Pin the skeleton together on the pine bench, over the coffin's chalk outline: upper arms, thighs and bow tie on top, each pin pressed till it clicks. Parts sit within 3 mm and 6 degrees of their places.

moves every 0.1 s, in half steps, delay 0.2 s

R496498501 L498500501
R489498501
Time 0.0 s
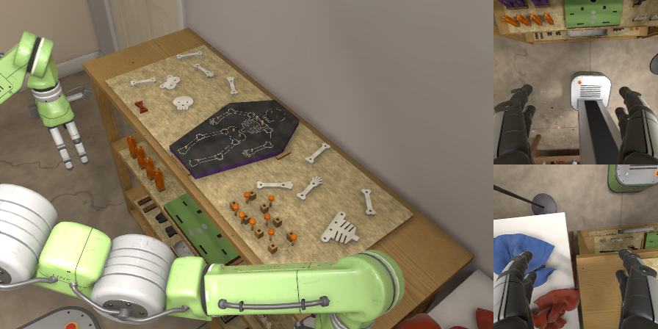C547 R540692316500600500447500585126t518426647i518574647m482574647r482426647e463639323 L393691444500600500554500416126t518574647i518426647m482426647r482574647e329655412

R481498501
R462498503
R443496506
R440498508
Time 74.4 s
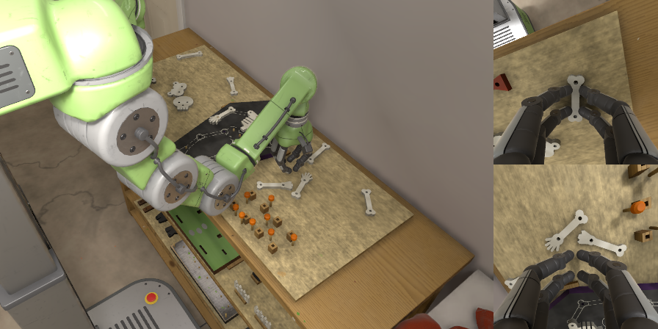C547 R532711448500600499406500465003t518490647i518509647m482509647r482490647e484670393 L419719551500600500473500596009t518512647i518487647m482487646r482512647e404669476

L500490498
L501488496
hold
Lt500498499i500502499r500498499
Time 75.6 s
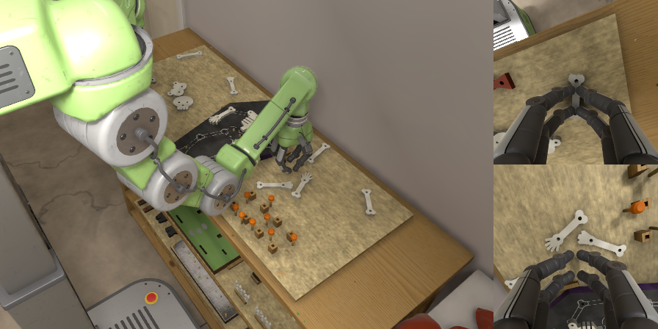C547 R532711448500600499406500465003t518490647i518509647m482509647r482490647e484670393 L419717551500600500473500596015t518516646i518485646m482486647r482515647e404668476

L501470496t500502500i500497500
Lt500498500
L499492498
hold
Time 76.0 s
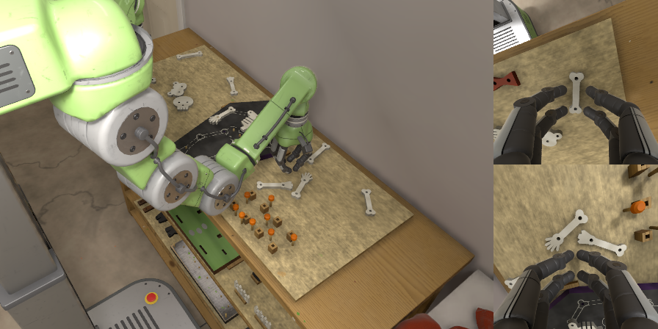C547 R532711448500600499406500465003t518490647i518509647m482510647r482490647e484670393 L419713551500600500472500596026t518521646i518479646m482479647r482521647e404667477

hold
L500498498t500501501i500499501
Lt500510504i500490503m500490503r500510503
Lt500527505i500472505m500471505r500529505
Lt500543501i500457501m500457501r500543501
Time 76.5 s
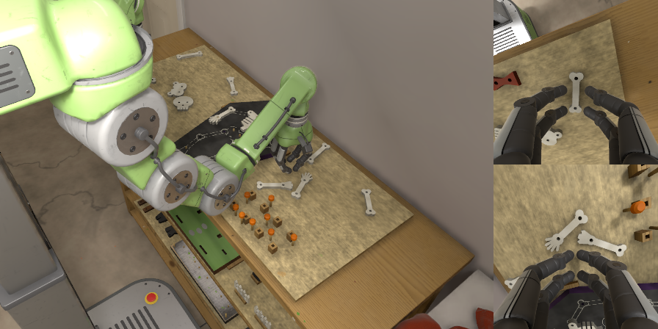C547 R532711448500600499406500465003t518490647i518509647m482509647r482490647e484670393 L419713551500600500472500596028t518522647i518478647m482479647r482521647e404667477

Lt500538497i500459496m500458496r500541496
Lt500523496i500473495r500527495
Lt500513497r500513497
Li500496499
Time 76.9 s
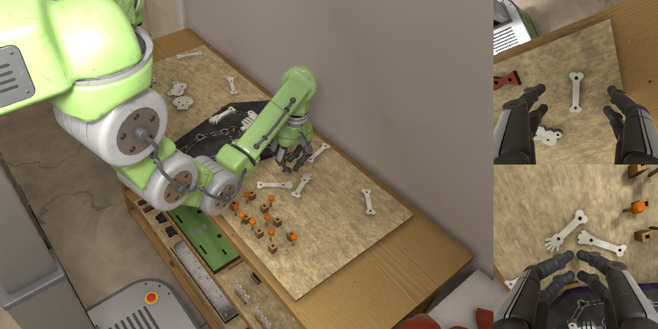C547 R532711448500600499406500465003t518490647i518509647m482509647r482490647e484670393 L419713551500600500473500596117t518567649i518434649m482434649r482566649e404667477

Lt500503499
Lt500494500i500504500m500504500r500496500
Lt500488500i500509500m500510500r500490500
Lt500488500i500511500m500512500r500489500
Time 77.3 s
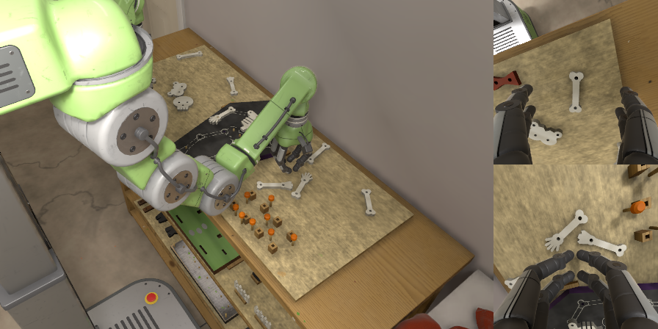C547 R532711448500600499406500465003t518490647i518509647m482510647r482490647e484670393 L419713551500600500473500596126t518574647i518428647m482428647r482573647e404667477

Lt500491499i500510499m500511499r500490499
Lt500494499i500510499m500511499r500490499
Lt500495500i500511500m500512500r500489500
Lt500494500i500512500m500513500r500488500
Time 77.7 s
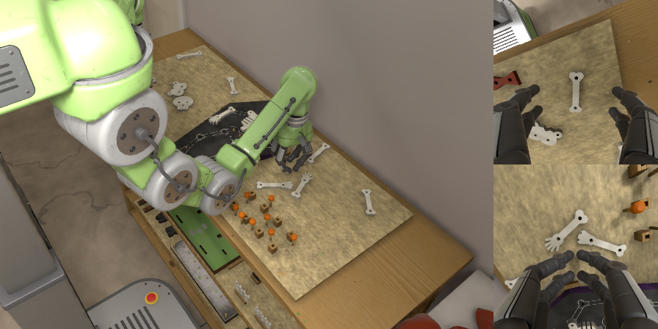C547 R532711448500600499406500465003t518490647i518509647m482510647r482490647e484670393 L419713551500600500473500596102t518559647i518442647m482443646r482558647e404667477

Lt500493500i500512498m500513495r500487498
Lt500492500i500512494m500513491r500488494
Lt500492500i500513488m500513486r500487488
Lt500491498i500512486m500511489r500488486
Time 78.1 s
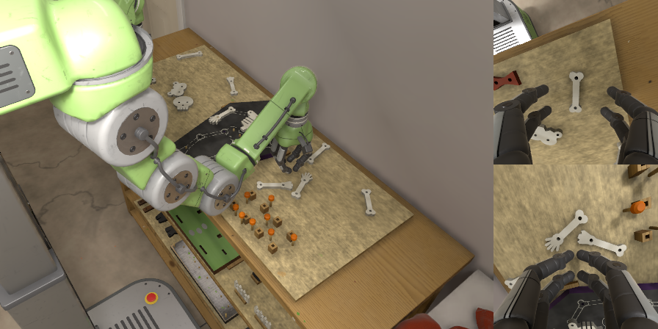C547 R532711448500600499406500465003t518490647i518509647m482510647r482490647e484670393 L419713551500600500473500596081t518552647i518455645m482458643r482545645e404667477

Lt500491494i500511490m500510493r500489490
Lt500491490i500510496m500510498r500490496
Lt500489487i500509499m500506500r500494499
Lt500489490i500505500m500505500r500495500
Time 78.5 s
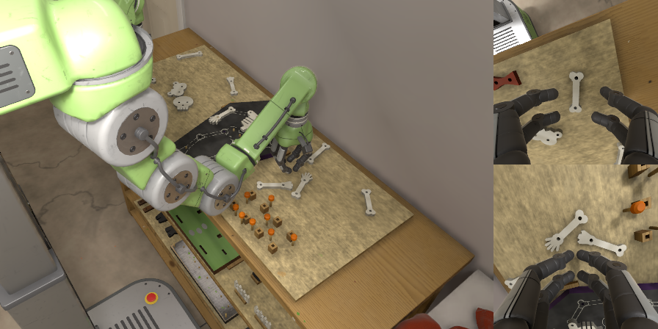C547 R532711448500600499406500465003t518490647i518509647m482510647r482490647e484670393 L419713551500600500473500596053t518540642i518471631m482473631r482529631e404667477

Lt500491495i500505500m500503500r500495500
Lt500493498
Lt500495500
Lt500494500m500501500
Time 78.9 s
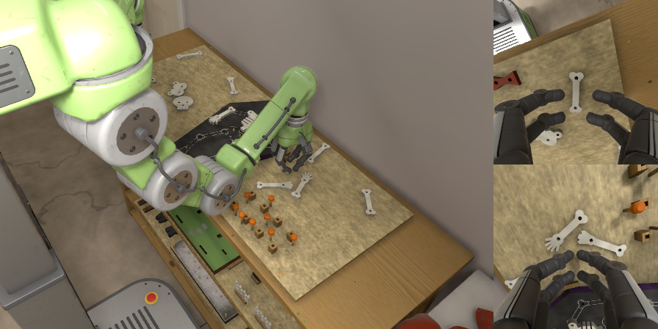C547 R532711448500600499406500465003t518490647i518509647m482509647r482490647e484670393 L419713551500600500473500596033t518527631i518479631m482479631r482522631e404667477

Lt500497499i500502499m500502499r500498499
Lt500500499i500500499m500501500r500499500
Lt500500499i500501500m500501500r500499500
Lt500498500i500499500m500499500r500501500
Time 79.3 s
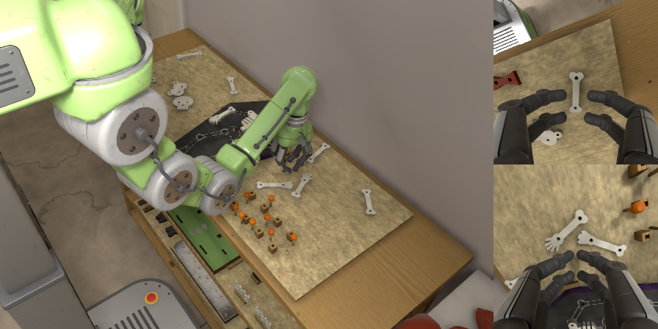C547 R532711448500600499406500465003t518490647i518509647m482510647r482490647e484670393 L419713551500600500473500596025t518522630i518481630m482481630r482519631e404667477

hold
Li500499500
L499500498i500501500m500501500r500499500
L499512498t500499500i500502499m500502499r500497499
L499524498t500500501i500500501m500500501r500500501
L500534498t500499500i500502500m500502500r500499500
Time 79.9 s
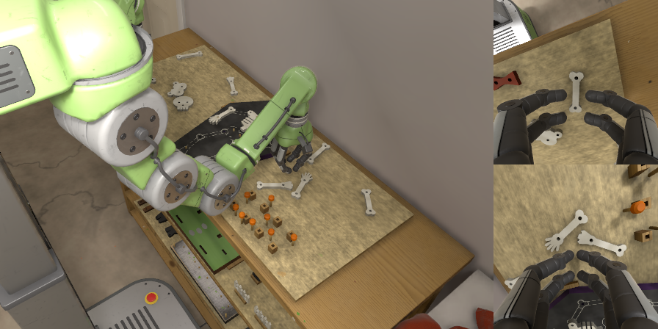C547 R532711448500600499406500465003t518490647i518509647m482510647r482490647e484670393 L419713551500600500473500596023t518520630i518481630m482480630r482520630e404667477

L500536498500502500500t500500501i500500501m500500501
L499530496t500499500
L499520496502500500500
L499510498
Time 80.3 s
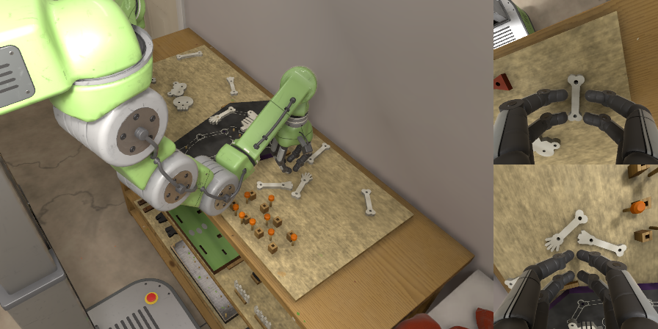C547 R532711448500600499406500465003t518490647i518509647m482510647r482490647e484670393 L419721551500600499473501596022t518519631i518482631m482481631r482519630e404669476

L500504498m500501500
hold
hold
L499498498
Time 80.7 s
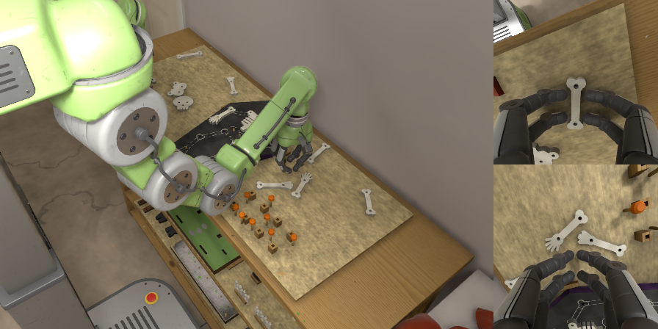C547 R532711448500600499406500465003t518490647i518509647m482510647r482490647e484670392 L419723551500600500473500596021t518519631i518481631m482481631r482518630e404670476

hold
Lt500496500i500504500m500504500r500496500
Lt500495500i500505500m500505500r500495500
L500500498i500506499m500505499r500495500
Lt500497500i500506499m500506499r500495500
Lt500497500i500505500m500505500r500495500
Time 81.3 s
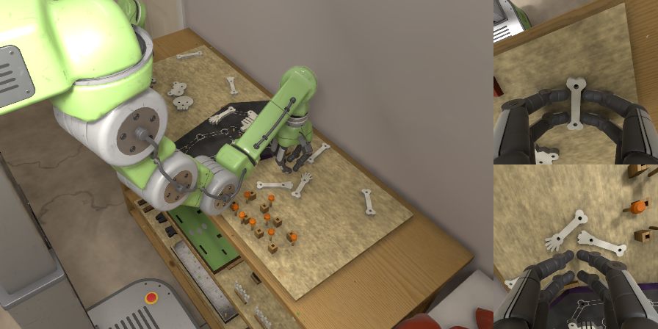C547 R532711448500600499406500465003t518490647i518509647m482510647r482490647e484670393 L419723551500600500473500596012t518514630i518486631m482486631r482514630e404670476

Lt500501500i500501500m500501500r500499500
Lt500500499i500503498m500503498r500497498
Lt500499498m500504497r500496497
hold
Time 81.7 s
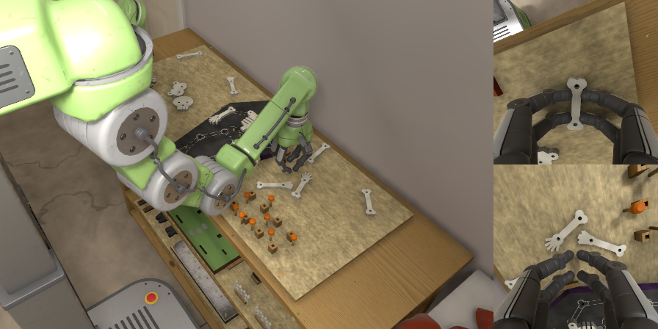C547 R532711448500600499406500465003t518490647i518509647m482510647r482490647e484670393 L419723551500600500473500596010t518514631i518488631m482488631r482513631e404670476

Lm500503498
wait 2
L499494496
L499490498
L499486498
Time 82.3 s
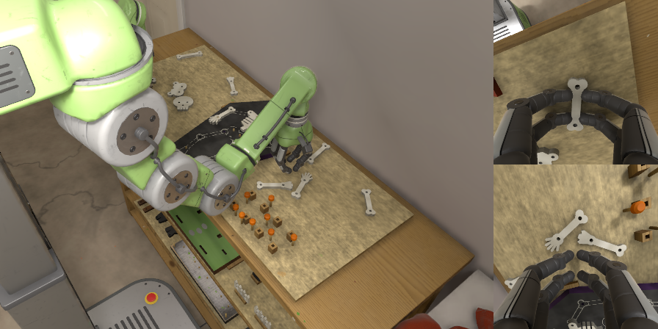C547 R532711448500600499406500465003t518490647i518509647m482509647r482490647e484670393 L419723551500600500473500596009t518514630i518489630m482488630r482512630e404670475

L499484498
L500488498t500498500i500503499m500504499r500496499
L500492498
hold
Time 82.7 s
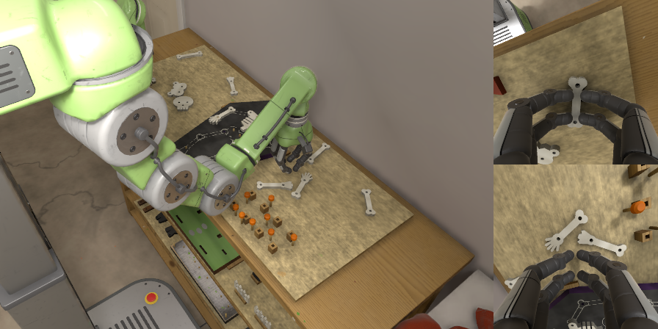C547 R532711448500600499406500465003t518490647i518509647m482509647r482490647e484670393 L419721551500600500473500596007t518513629i518489630m482488630r482512630e404669476

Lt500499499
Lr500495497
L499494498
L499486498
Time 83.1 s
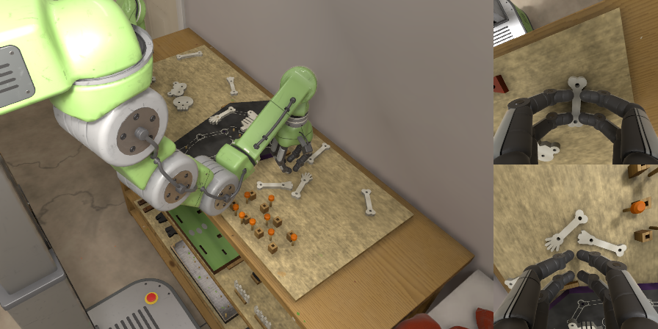C547 R532711448500600499406500465003t518490647i518509647m482509647r482490647e484670393 L419721551500600500473500596007t518513630i518489630m482489630r482512631e404669476

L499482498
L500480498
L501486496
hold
